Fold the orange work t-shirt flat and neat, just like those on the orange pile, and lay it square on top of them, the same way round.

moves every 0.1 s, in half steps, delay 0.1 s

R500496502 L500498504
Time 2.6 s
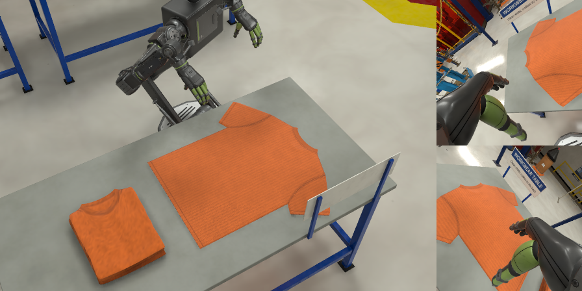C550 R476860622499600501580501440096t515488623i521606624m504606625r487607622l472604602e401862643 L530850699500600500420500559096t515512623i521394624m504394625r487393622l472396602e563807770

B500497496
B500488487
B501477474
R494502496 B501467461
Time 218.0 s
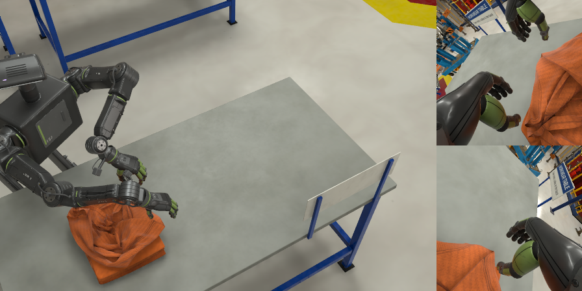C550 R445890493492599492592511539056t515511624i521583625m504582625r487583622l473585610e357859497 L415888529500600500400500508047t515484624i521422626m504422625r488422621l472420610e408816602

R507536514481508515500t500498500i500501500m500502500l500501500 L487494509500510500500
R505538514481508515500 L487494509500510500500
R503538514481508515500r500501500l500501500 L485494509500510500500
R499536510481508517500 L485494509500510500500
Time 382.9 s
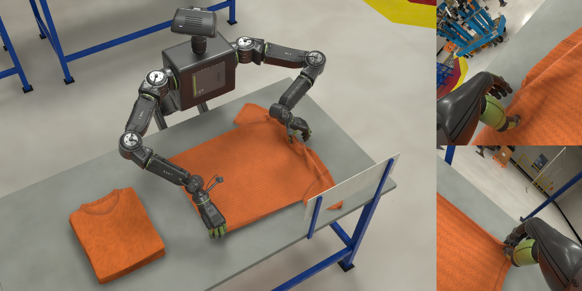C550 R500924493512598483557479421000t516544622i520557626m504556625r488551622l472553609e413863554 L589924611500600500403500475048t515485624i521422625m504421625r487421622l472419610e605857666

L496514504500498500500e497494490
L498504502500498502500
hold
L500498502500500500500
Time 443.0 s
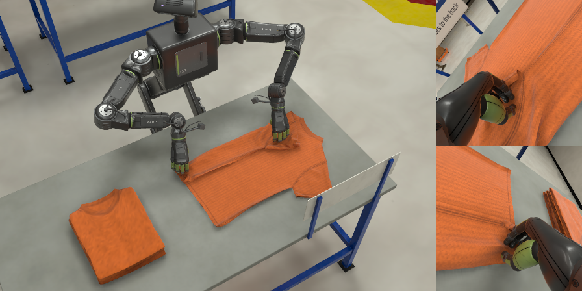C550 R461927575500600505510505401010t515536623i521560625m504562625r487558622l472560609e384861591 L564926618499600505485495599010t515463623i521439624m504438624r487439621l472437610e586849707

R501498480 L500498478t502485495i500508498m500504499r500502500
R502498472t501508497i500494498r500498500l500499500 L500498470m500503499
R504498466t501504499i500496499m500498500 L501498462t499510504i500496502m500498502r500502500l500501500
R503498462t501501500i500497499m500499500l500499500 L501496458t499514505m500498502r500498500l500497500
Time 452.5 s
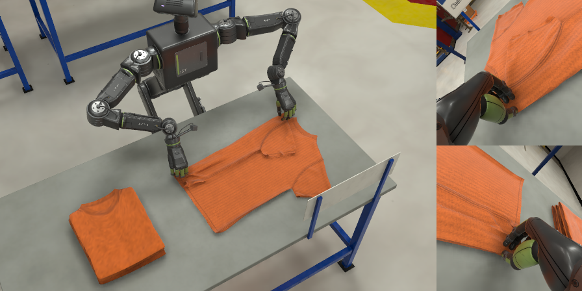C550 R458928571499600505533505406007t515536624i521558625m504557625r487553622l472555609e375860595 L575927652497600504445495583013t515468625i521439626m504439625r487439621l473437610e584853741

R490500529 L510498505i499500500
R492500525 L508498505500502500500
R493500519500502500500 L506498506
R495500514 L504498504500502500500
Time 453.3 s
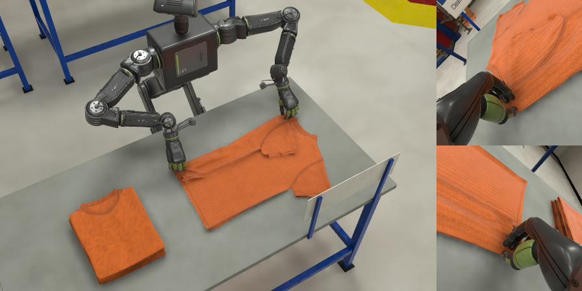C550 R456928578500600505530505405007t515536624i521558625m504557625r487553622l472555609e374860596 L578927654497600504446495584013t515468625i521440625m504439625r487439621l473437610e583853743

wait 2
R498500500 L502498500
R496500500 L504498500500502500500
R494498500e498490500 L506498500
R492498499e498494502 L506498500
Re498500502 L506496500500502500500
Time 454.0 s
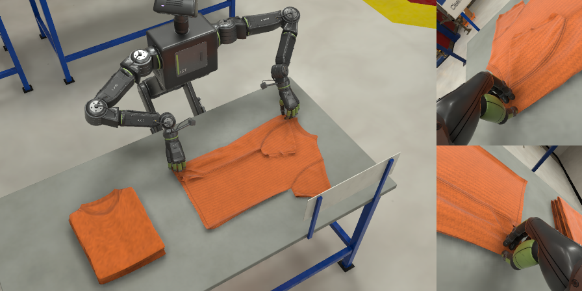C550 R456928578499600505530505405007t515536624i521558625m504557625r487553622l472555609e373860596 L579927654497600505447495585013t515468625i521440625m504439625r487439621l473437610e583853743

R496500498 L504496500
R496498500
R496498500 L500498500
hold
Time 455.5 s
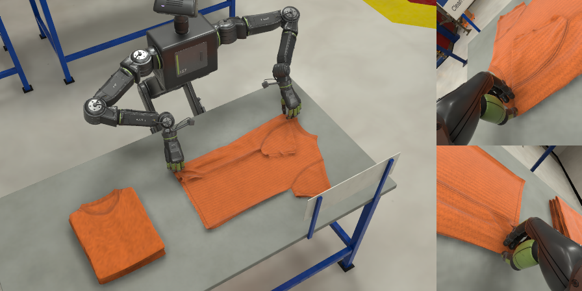C550 R455926577499600505529505405012t515533624i521560626m504560625r487557622l472560609e372859596 L580925653497600504448495585017t515469625i521437625m504437626r487436621l473434610e583853744

R502470498498506500500t500496500i500504499m500504499r500507500l501507500 L498470496t500503500i500498500m500497500r500498500l500498500
R504466496500506500500t500497500m500502500 L499466492500498500500
R503462492500506500500t500497500i500503500m500503500r500503500l500504500 L501462486500496500500t500503500i500497500m500498500r500498500l500498500
R505460488498508500500 L501462480498496498500
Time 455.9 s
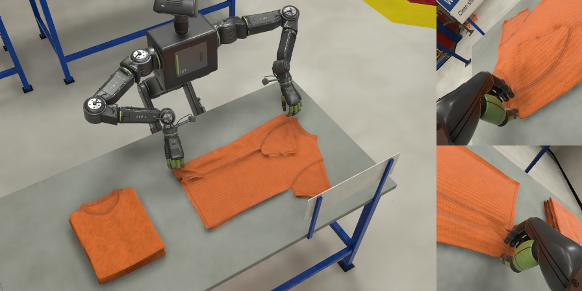C550 R456919576500600504525504403022t515528624i521565625m504565625r487566622l473568609e373857596 L580918652498600503446496584023t515472625i521435625m504434626r487434621l472432610e583852745

R507460483498510500500t500497500i500503500m500503500r500502500l500502500 L500462474498496498500t500502500i500497500m500498500r500497500l500497500
R509460481498508500500 L500464468
R511466479500508500500t500497500i500503500m500502500r500503500l500503500 L501466462500498500500t500503500i500498500m500497500r500497500l500497500
R514468473498508498500l500502500e520480493 L503468456498496498500e509478457
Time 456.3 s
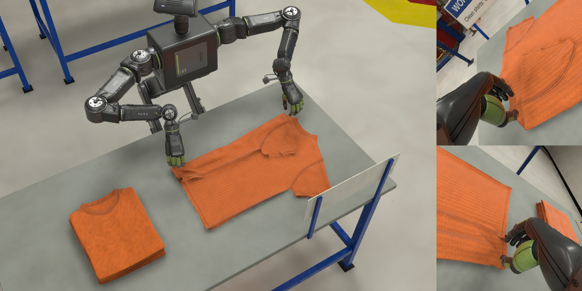C550 R458910571500600503518503402029t515525624i521569625m504569625r487569622l472571609e376854594 L580910644498600503444497583028t514475625i521431625m504432626r487430621l472429610e585849737

R516470471498508498500t500497500i500502500m500502500r500503500l500503500e521482490 L503470452498496498500t501503500i500498500m500497500r500498500l500498500e506472447
R516472469498508500500t500498500m500502500 L504474446498496500500e506478445
R516476465498508500500t500497500i500502500m500503500r500502500l500503500 L506476439498496500500t500502500i500497500m500498500r500498500l500498500e504482440
R519478463498508500500t500498500i500502500 L505478433500496498500
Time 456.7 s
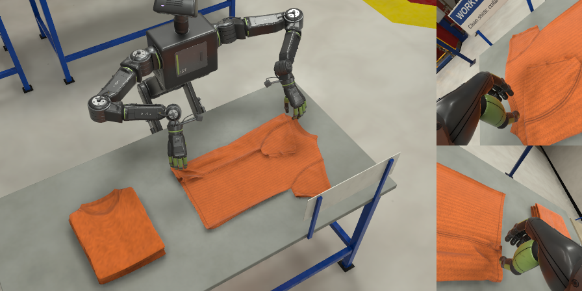C550 R461905565500600502513502401033t515523624i521571625m504571625r487572622l472574609e380851592 L582904633498600501442498581033t515477625i521429625m504429626r487429621l472427610e586845728

R519482461498508500500t500498500i500503500m500502500r500502500l500502500 L507480429t500503500i500498500m501498500r500497500l500497500
R521484458498508498500 L509484425498498498500
R521488458498508498500t500497500i500503500m500502500r500503500l500502500 L509488425496496498500t500503500i500498500m500497500r500498500l500497499
R519492463498508500500m500502500 L509492431
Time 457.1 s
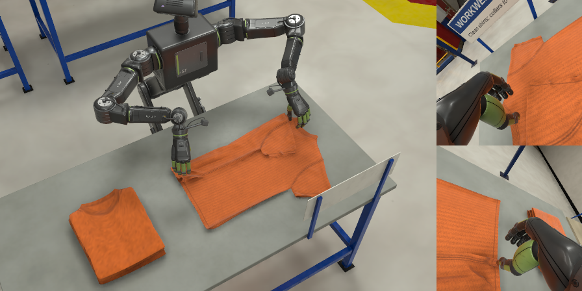C550 R466902555501600501506501400038t515521624i521574625m504573625r487574622l472576609e386850590 L584901617499600501440499580038t515480625i521427625m504427626r487426621l472424610e586841713

R516494467498506500500t500497500i500502500m500503500r500502500l500503500 L510494439t500502500i500497500m500497500r500498500l500498500
R512496473498504500500 L509494451498498498500
R509496479500504500500t500497500i500502500m500503500r500502500l500503500 L505496462t500503500i500497500m500498500r500497500l500498500
R505496488 L502496474
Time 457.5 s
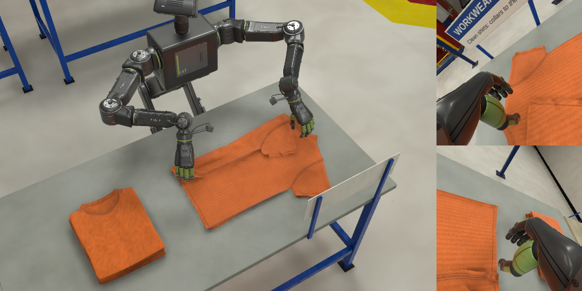C550 R470901547500600501501501400045t515517624i521576625m504577626r487577622l472579609e393850588 L586900603500600500438500579044t515482625i521423625m504423626r487423621l472421609e583841698

R504498494m500501500 L501496484
R502498498498500498500
hold
L500498502500498500500
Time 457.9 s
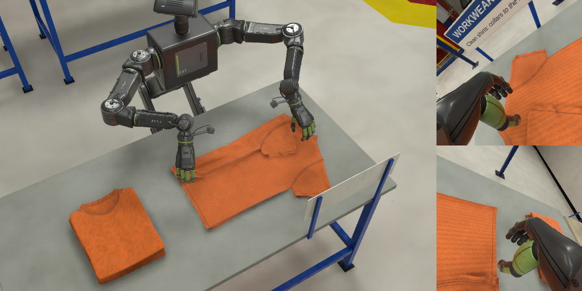C550 R471901546501600500501500400047t514516624i521577625m504578626r487578622l472580609e394850587 L587900600500600500438500579047t515484625i521422625m504423626r487422621l472420609e582841696

L500498502
hold
B506500500
B518500500
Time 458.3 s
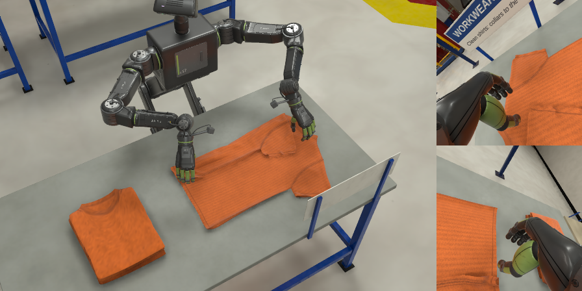C550 R471901546501600500501500400047t514516624i521577625m504578626r487578622l472580609e394850587 L587900600500600500438500578047t515484625i521422625m504423626r487422621l472420609e582841695

B530500501
B539500501
B545500501
B548500501
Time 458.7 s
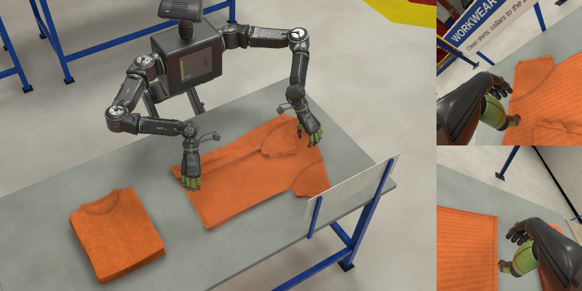C550 R480901531501600500501500400047t514516624i521577625m504578626r487578622l472580609e403850573 L596900586500600500438500578047t515484625i521422625m504423626r487422621l472420609e590841681

R498496502 B548501501
B544501500
B537500500
B527500501
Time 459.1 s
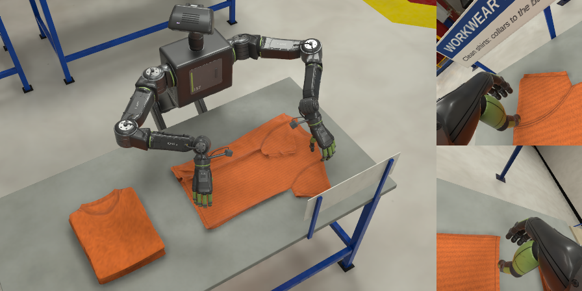C550 R489901516501600500502500400047t514516624i521577625m504578626r487578622l472580609e411850559 L605901571500600500437500578047t515484625i521422625m504422626r487422621l472420609e599841668

B516500501
hold
hold
hold
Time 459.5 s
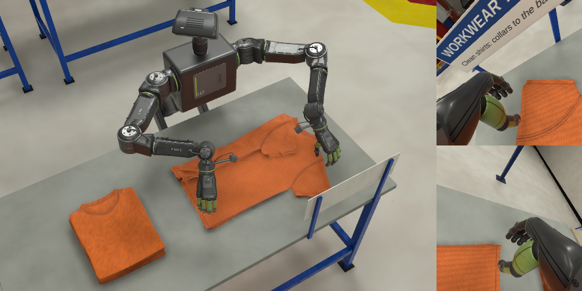C550 R492901512501600500502500400047t514516624i521577625m504578626r487578622l472580609e414850552 L608900567500600500437500578047t515484625i521422625m504422626r487422621l472420609e603841662

hold
hold
hold
hold
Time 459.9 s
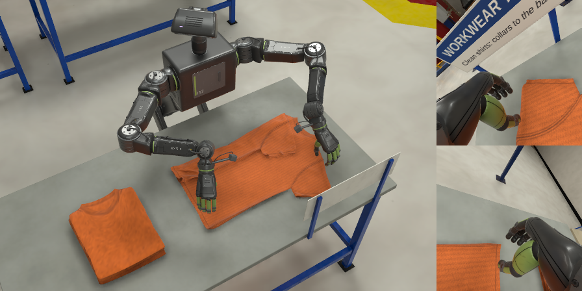C550 R492901511501600500502500400047t514516624i521577625m504578626r487578622l472580609e415850552 L608900566500600500437500578047t515484625i521422625m504422626r487422621l472420609e603841662

hold
hold
hold
R500500500500498500500 L500498496
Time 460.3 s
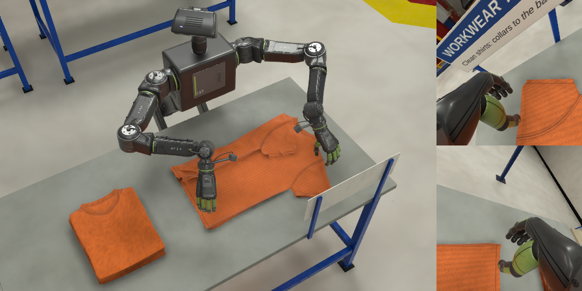C550 R492901512501600500502500400047t514516624i521577625m504578626r487578622l472580609e415850552 L608900567500600500437500578047t515484625i521422625m504422626r487422621l472420609e603841662

R500500498 L501500488500502500500
R500502494500496500500 L502502478
R499506490500492500500 L504504470500504500500
R499510486500488500500 L505506462500506500500
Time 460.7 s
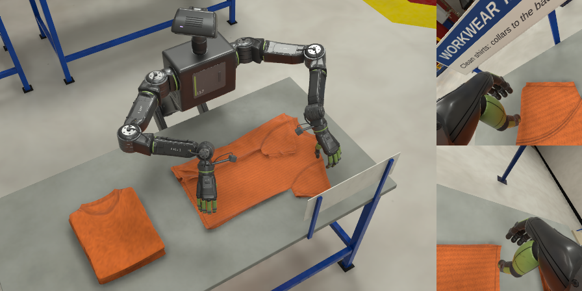C550 R492902510501600500506500400047t514516624i521577625m504578626r487578622l472580609e415851552 L609901562500600500439500579047t515484625i521422625m504422626r487422621l472420609e601842657

R499514486498486500500 L505512456500506500500
R499518486498486500500 L505518456500506500500
R499522488500486500500 L507522457498506500500
R499524488500486500500 L507524463498506500500
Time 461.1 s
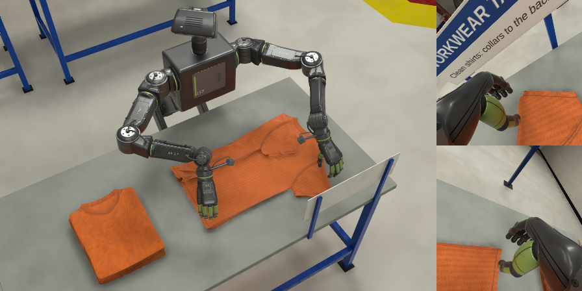C550 R492906507501600500515500401047t514516624i521577625m504578626r487578622l472580609e414852553 L610904553500600501442499582047t515484625i521422625m504422626r487422621l472420609e598844650

R497526490500486500500 L506530468498508498500
R497532492498486500500 L506536472498508498500
R498534494498488500500 L506538475500506500500
R500530496500490500500 L505534482500504500500
